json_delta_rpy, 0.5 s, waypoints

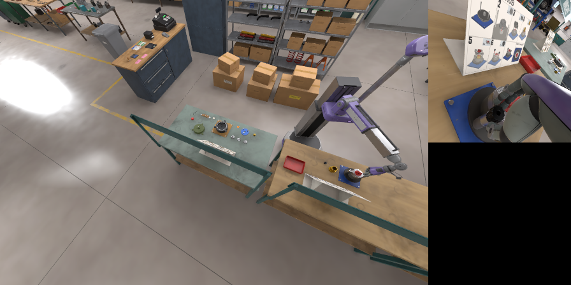R 763 156 142, 1 1 -100, 18 -98 -1, 31, tips 15 24 122, 24 71 123, 6 70 123, -8 32 78, -19 33 70. Base. Camera 1362 -1116 1626, -45 -16 -88, -17 98 -9

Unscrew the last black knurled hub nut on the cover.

{"arm": {"position": {"x": 0.1, "y": 0.3, "z": 1.2}, "rotation": {"roll": -0.9, "pitch": 0.8, "yaw": -34.1}, "grip": 0.09, "thumb": {"thumb_x": 0.8, "thumb_y": 3.4, "thumb_z": 0.3}, "index": {"index_x": 0.0, "index_y": -8.8, "index_z": 0.1}, "middle": {"middle_x": 0.0, "middle_y": -4.6, "middle_z": 0.2}, "ring": {"ring_x": 0.0, "ring_y": -0.1, "ring_z": -0.2}, "little": {"little_x": 0.2, "little_y": 0.2, "little_z": 0.4}}, "base": {"forward": 0.0, "left": -0.1, "turn_left": 0.0}}
